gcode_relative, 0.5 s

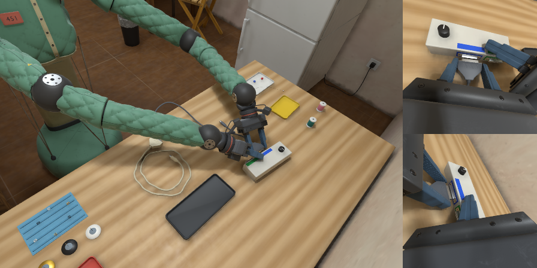R 1034 456 53, 62 69 -36, 63 -17 76, 0. L 993 497 26, 74 -16 -66, -14 -99 8, 53. Camera 1287 -70 826, -46 42 -78, 60 80 7

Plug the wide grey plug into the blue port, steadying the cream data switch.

T1 G91 G1 X0.1 Y0.8 Z0.1 A0.0 B0.0 C0.0 S0.3
T2 G91 G1 X5.3 Y0.3 Z-0.2 A0.0 B0.0 C0.0 S42.2
